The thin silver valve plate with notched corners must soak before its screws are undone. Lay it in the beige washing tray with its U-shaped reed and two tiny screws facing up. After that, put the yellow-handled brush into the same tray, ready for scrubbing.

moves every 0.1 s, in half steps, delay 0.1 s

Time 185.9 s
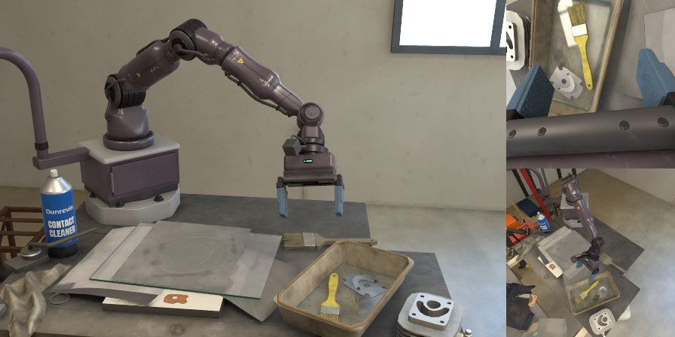C520 R524616493498582443403513521094e465543551

hold
hold
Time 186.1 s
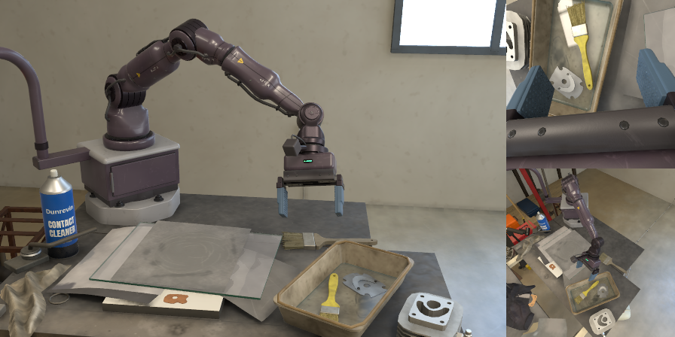C520 R524616493498582443403513521094e465543551

hold
hold
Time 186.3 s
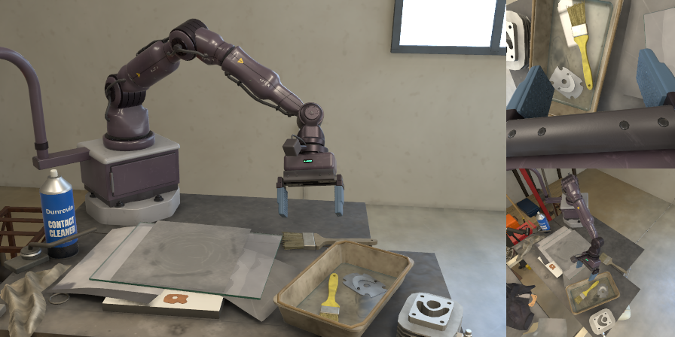C520 R524616493498582443403513521094e465543551

hold
hold
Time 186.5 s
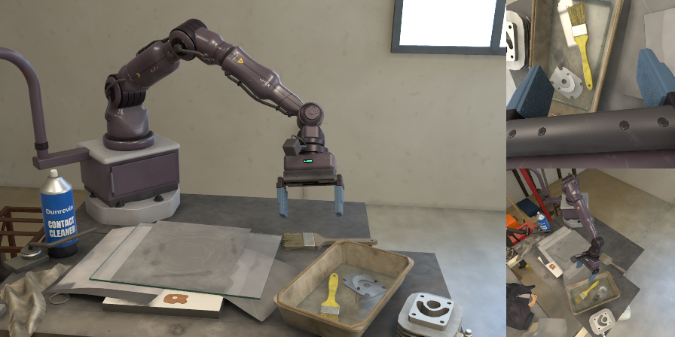C520 R524616493498582443403513521094e465543550

hold
hold
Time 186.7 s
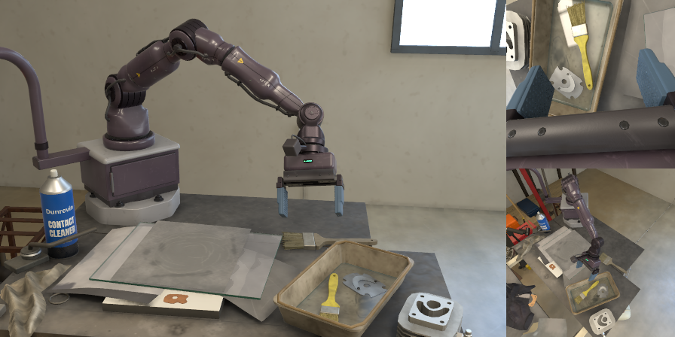C520 R524616493498582443403513521094e465543550

hold
hold
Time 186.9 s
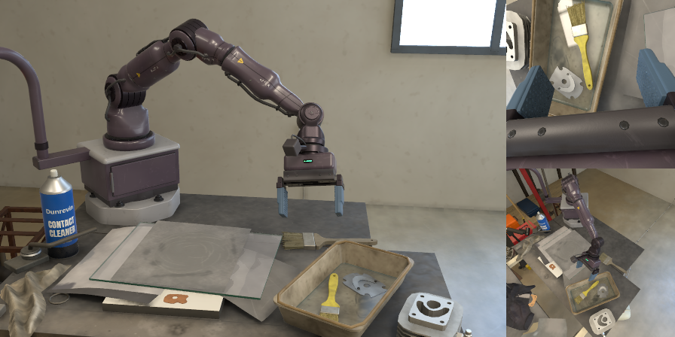C520 R524616493498582443403513521094e465543551

done
